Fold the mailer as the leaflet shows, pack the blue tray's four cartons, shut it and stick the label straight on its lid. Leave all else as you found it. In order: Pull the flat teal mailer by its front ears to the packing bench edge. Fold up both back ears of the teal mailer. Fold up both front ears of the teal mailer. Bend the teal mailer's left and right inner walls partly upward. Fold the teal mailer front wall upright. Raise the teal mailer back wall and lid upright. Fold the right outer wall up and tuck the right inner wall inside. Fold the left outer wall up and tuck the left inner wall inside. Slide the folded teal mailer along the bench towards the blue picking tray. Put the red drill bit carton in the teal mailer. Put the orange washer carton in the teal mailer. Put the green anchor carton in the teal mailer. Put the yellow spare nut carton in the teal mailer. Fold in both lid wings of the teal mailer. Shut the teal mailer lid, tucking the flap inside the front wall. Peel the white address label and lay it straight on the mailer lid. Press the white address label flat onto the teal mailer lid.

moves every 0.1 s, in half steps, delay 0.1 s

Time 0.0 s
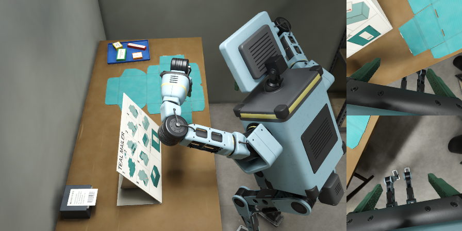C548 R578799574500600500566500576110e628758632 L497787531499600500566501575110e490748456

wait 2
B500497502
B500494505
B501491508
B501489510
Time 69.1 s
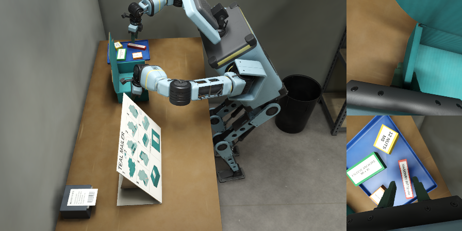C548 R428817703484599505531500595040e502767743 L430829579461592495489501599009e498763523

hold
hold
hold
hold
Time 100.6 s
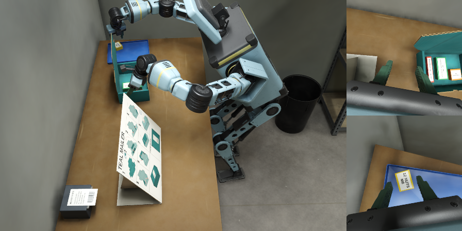C548 R399815706484594530589500546058e481767714 L433791557450586505510500599056e517752502

R498542494494490498500
R500558496496492498500
R500556498498496500497
R500544500
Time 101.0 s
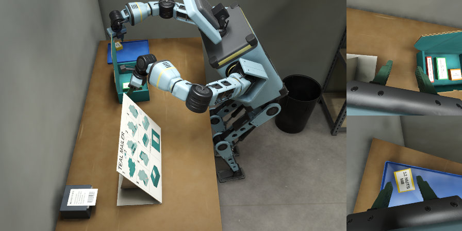C548 R399823705484595527586500550058e481770715 L433791557450586505510500599056e517752502

R500530500500500500497
R500516500500500500497
R500506500500500500497
R500500500500500500497
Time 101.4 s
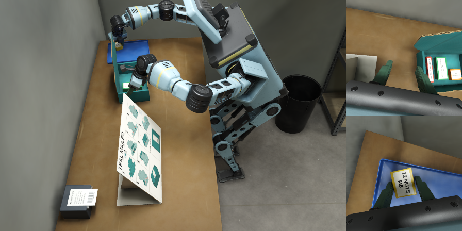C548 R399830705484595527586500551052e481773715 L433791557450586505510500599056e517752502

R500500500500500500497
R500500500500500500497
R500500500500500500497
R500500500500500500497
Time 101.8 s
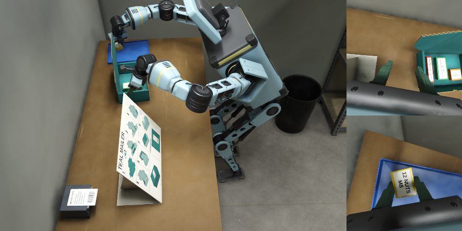C548 R399830705484595527586500551046e481773715 L433791557450586505510500599056e517752502

hold
R500500500500500500497
R500494500
R502466500
R506434496500498500500
R528414485500484500500
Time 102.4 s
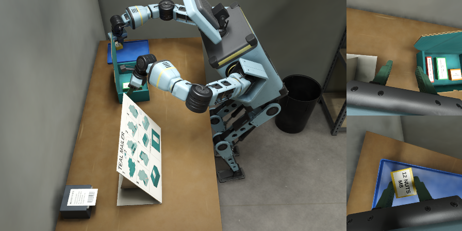C548 R399829705484595527586500551045e481772715 L433791557450586505510500599056e517752502

R555410473500470500500
R575426464500458500500
R583448456500448500500e550468567
R583464442498442498500
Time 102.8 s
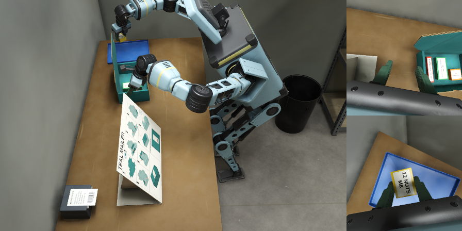C548 R409810700479595524575500567045e488764726 L433791557450586505510500599056e517752502

R580470418498436498500
R567476394500432498500
R547484375500430500500
R529492365500432498500
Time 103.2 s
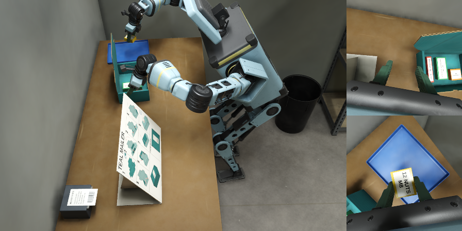C548 R425803683471595512537500593045e494760734 L433791557450586505510500599056e517752502

R517496362500434498500e463488443
R501496364498446500500e460484429
R479498371498472500500
R461506375
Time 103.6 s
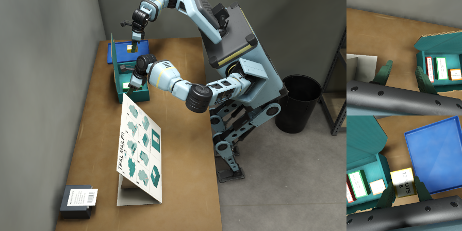C548 R430801655469595497491500600045e487758722 L433791557450586505510500599056e517751502

R449518379500500500500
R454544403
R473586441
R487608478
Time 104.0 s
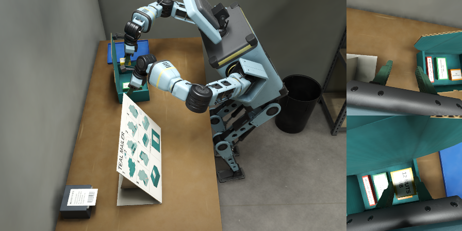C548 R422804631470595496487500599045e478759698 L433791557450586505510500599056e517751502

R494602496
R498574500
R502550500
R502528500
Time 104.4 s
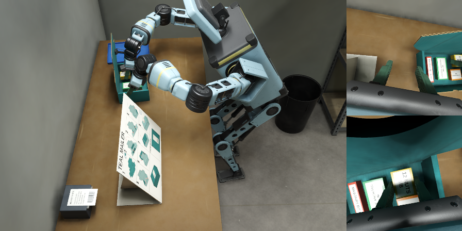C548 R419827626470595496487500599045e476770696 L433791557450586505510500599056e517752502

R500514502
R498504502500500500510
hold
hold
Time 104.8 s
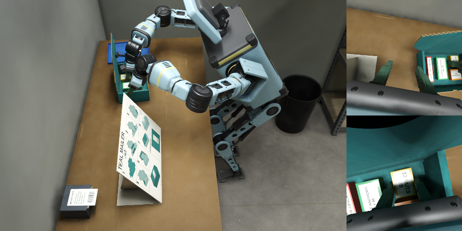C548 R419830626469595496487500599049e475772696 L433791557450586505510500599056e517751502

hold
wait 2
R500468500 L486490510500508504500
R500432500e506460500 L472476519502516510500e496500506
R500398504 L459466529502522516500
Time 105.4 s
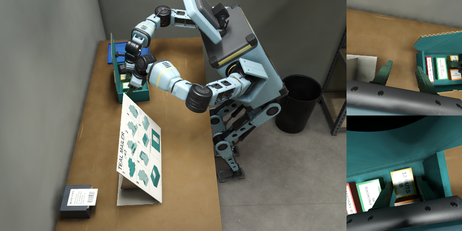C548 R419828626469595496487500599055e476771696 L432790557449586506512500599056e517752503

R504382512500498502500 L453460533502524518500
R505384538498488510500 L459466529502522516500
R508404570496478516489 L471476521502516512500
R510422594491470522500 L484486512502510506500
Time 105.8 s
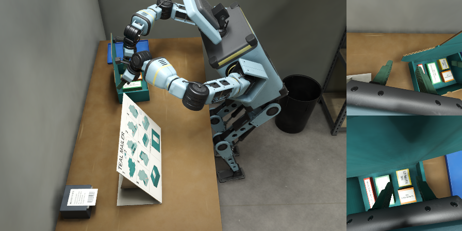C548 R420805630466594494484500599055e479759700 L423783563442580516528501596056e513752506

R507432602491466528500
R490434594491464530500
R468432569491464528512e542508573
R451448525493470522500e515502524
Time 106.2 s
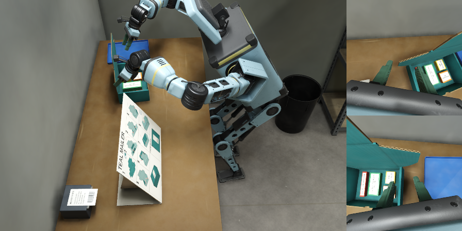C548 R420789650452585479460501592044e489758725 L421781565440578520533501594056e513752507

R446468491496478516500
R466488483498490508500
R488496492
R500498500500500502500
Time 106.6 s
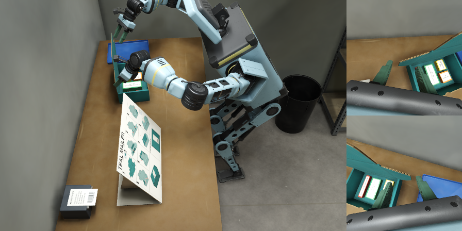C548 R411781652447578467446499584056e490759727 L421781565440578520533501595056e513752506

hold
hold
hold
R474536485 L474538511500498500500
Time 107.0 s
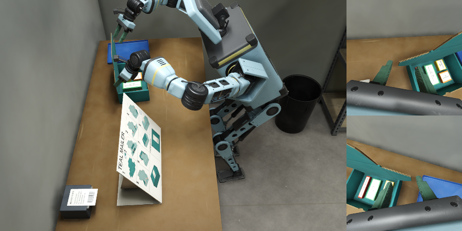C548 R411781652447578467445498584056e490759727 L421781565440578520533501595056e513752507

R455566473500498500500 L453570521
R467558475 L466560519
R494520488500500500492 L494520512500500500492
R520496498 L518498504
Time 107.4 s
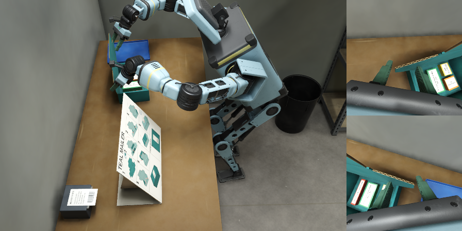C548 R404791648447578466445498583056e486763723 L414791568441578519532501595056e508756510

R528496505500500500485 L528498501500500500483
R530500505500502500500 L530502501500498500500
R532500497500504500485 L532502509500496500486
R534500493498508500500 L532502515500492500500
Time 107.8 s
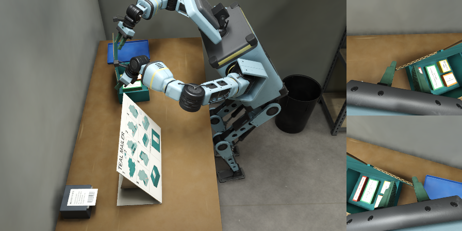C548 R410790649446578468447498584032e488763726 L420791568440578517530502595032e510756508

R535500479498510500485 L529502527502490500485
R527500479500516498500 L521502529502484498500e496480516
R521502475500522496488 L515504530502478496488e487476530
R517502470500532496500e487474466 L509504536502468496500
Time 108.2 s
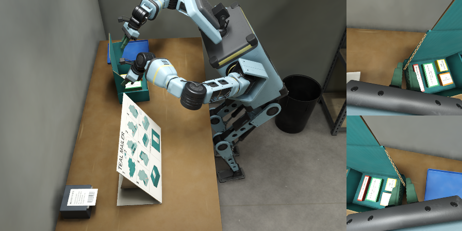C548 R417790646444578472455499589007e489762727 L426791573439578512521501598008e511753508

R513504478500544500500e485472460 L505506526500456498500
R518510480500546510500e487478464 L511514522500452508500
R524518483498542520500 L517520520500458520500
R526522491495526528500 L522526515499472528500
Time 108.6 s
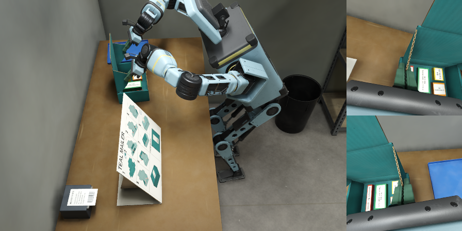C548 R421791640434574488482500598002e486757720 L428791580433574495493501600002e507748517

R524526499495512532500 L522530507499486532500
R524530503495504534500 L524534501499494534500
R524534505495502536500 L524538499497496536500
R522536505495502536500 L522540499497498536500
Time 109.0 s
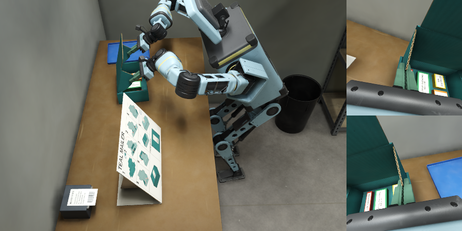C548 R427796639416553490489501599002e486760721 L434796582416552487485500599002e506748519

R520536504495502534500 L518540498499498534500
R512526502497502522500e494520498 L512532498499498522500
R506518502498502512500e496502496 L508524498502498510500
R506516494498500506500e494486484 L506520498502498506500
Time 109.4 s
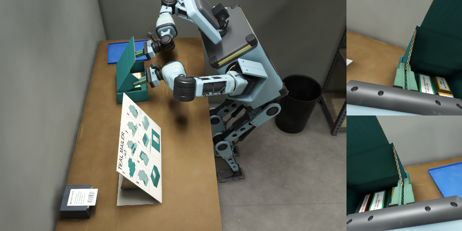C548 R430801640405530489489502599002e485768722 L437801582406529486485499599002e502755521

R512520482498498506500e493434460 L506520498502498506500
R510520486498498504500e500384428 L504520498502498504500
R508520496500498504500e512362408 L506520498502500504500e496502512
R506522498500498506500e521368380 L506524500500502506500e493470536
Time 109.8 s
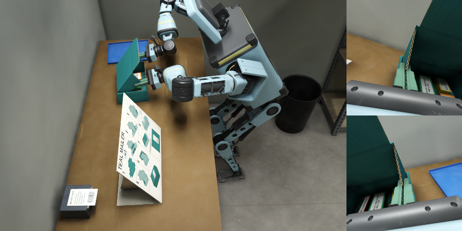C548 R432803639403521490491503600002e484755713 L438804582403521485484498599002e500758522

R504518504500500506500e523398379 L506522498500500508500e495458548
R502510504502500500500e518444430 L504516498e499472530
Re510478482 L502512498502500496500e502490508
hold
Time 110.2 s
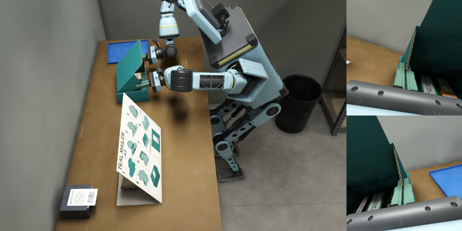C548 R432805640401514490490502599002e487735692 L439805582402513485485498599002e499751530

hold
hold
R502504502500500494522
R510502502
R520496502500498492500
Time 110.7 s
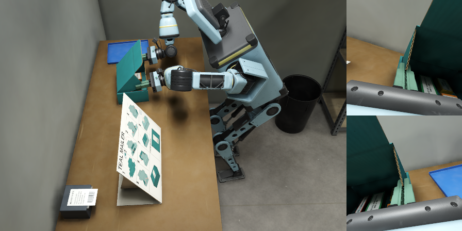C548 R432806640402514489490502599010e487735692 L439805582402513485485498599002e499751530

R540478509507488474500e540466577
R558458517507482454500e575454636
R551438523489498456500e573478638
R529426525469524465540e547510601
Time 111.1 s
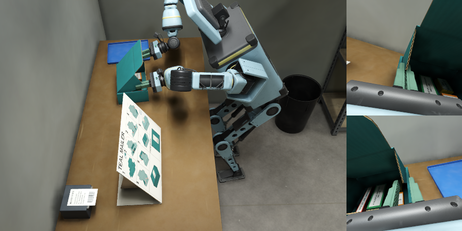C548 R440801643407532484484501599024e496729707 L439806582402512485485498599002e499751531

R509422524461540469540e528520571
R501420524461546469538e513524550
R498422514461546469500e495524522
R496424498459546469500e480522498
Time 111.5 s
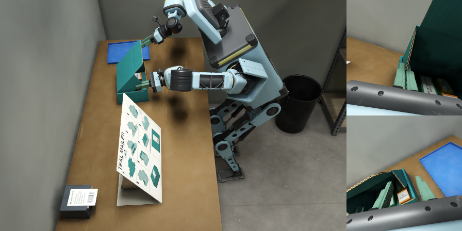C548 R444784648414551495511528595061e503732724 L439806582402512485485498599002e499751530

R493428472459546471500e461518465
R489434450459546471500e448518439
R484450434461544471500e442520419
R476466423459544473500e450512411
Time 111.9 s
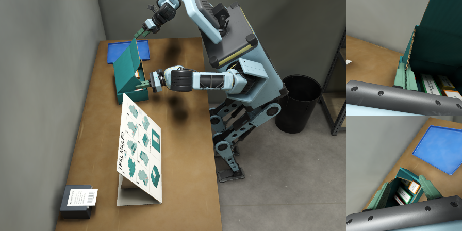C548 R444769643429570504549546574070e496737718 L439805581402513484483497598002e499751530

R466486421459546471500
R458498421461546471500
R454508423461544473500
R458512429463540475500
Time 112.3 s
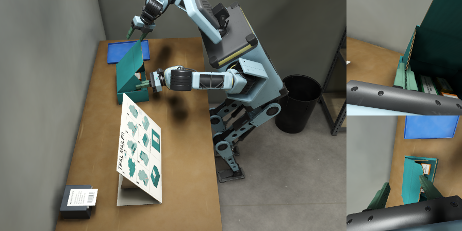C548 R438765627448585501579548537070e487739699 L439806583402513485485499599002e499751531

R485520458476526481500
R514532486492510490500
R528542503500502490500
R524548505502498486500e496510510
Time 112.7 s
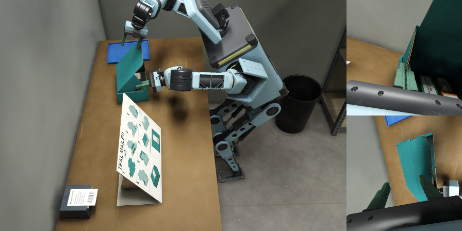C548 R434769617460592495591540511070e483742689 L439806582402513485485499599002e499751531

R514554502502498482500e494514504
R506560502502500480500e490522498
R496562500502500480500
R486558500504500482500
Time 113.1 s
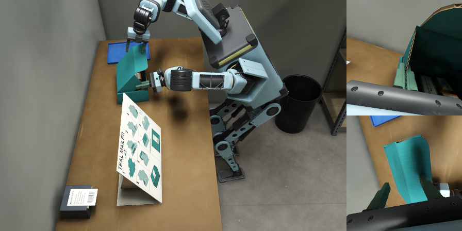C548 R439779618473596496595528512070e482745690 L439806582402512485485499599002e499752531

R478552497504500484500
R474546497502500486500
R478538497500500488500
R484530498500500494482
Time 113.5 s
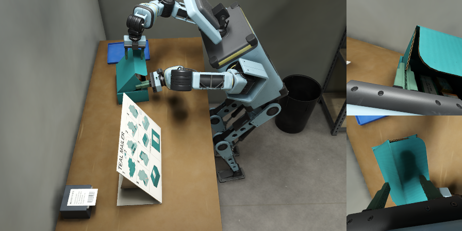C548 R436789618487599498598513512071e479751686 L439806582402513485484499599002e499751531

R488520498500500510500
R488514498497500524467
R484508498495500534500
R490508500497500532500
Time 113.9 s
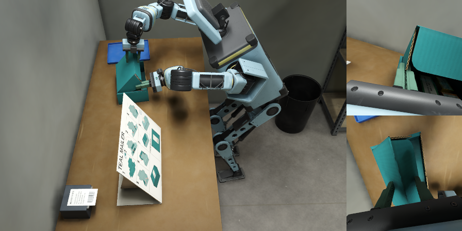C548 R434793617482598498598518512042e479753687 L439806582402512485485499599002e499751531

R494508500498500520497
R494506500500500508500
hold
hold
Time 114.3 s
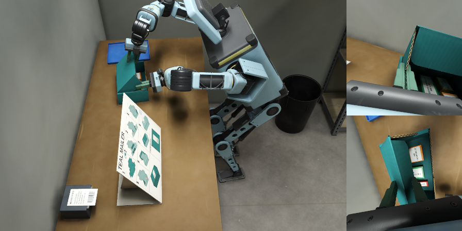C548 R433793617468595495594532511034e479752691 L439806582402512485485499599002e499752531

hold
L504506498504500492514
L510506500
L520500500504502490500
L538488499501510472500
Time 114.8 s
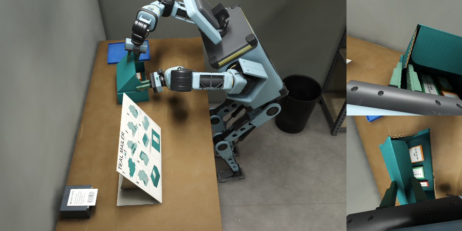C548 R433793617468595496594532512034e479752691 L440807582402514485485498599016e499752530

R498508500500498502500 L552478491499518452500e560450415
R504518502500500512500 L547472451501514452500e583466384
R512530502500500520503 L530472409503506460514e599488368
R516540506499500524500 L507466378503494476500e597530368
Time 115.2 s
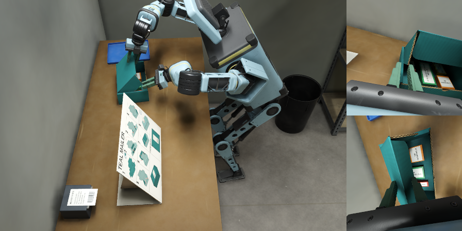C548 R434794617464593495593536512035e479752693 L449803579409540494494500600017e510744515

R516538504497500524500 L491458380504488490500e583564388
R514540504498500520500 L494442402524484489500e582560408
R512538504500500518505 L510418434550486483500e586546426
R510538504500500516500 L523402461565490480500e577536444
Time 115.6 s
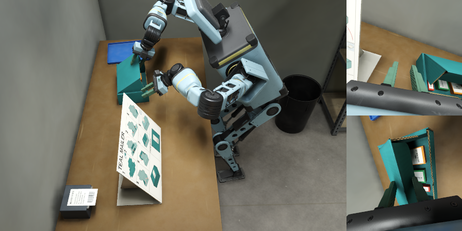C548 R438800617449585493585552510038e480753698 L450793555415553492487493599030e530753491

R508534502500500512500 L527396469571492478500e565526462
R506524502502500494500 L527392473571492478500
R504512504505500474506 L525394475571492478500e540512481
R504506504505500464500 L509404462571492478500e524518487
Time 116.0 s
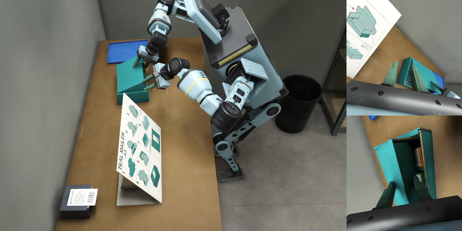C548 R440806618443582493581558510044e480755699 L456771547424563517476449583030e545759482

R506506502505500462503 L485424444571492476500e514520490
R508510502505500460500 L458454429571492476500e504520494
R508510502505500460504 L438476420571492478500e492522498
R508512502505500460500 L428488416571490478500
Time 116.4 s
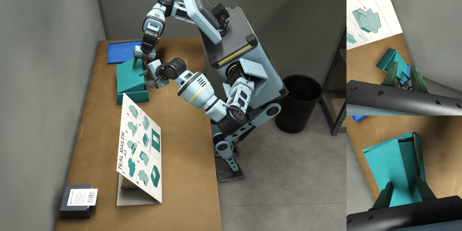C548 R442806618466594496593534512054e479756697 L454754536433559545460420545030e548763479

R510518502505498460500 L428488416569490478500
R508520502505498466500 L440488430558492481500
R506520502503500472500 L453492447544494487500
R504522502502500480503 L475496469524496493500
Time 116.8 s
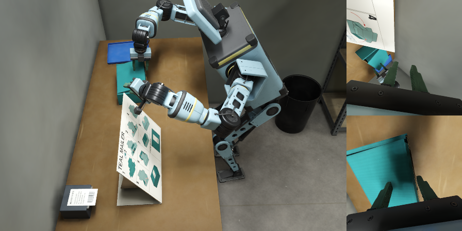C548 R444809619493600499599507513058e477760691 L440752519437541566446416501030e542767481

R502524500502500486500 L492498490508498498500
R500526500 L498500500
R500526500
R500518500
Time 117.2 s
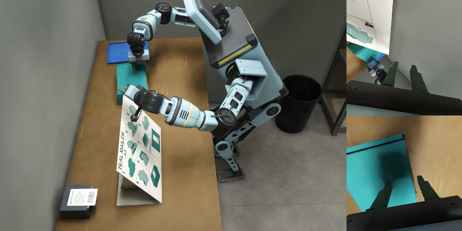C548 R444813619503600500599497512061e476763689 L437751515437535569443418490030e539768482

R500514502
hold
hold
hold
